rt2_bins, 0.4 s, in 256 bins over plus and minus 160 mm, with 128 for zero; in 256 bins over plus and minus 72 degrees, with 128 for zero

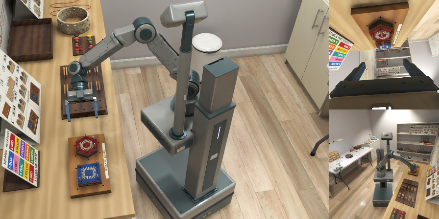R 97 561 177, -80 34 -50, -39 -92 1, 110. Base. Camera -1066 977 1458, 56 -42 -71, -56 -82 4

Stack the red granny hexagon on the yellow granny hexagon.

1 128 128 128 128 128 128 0 128 128 128
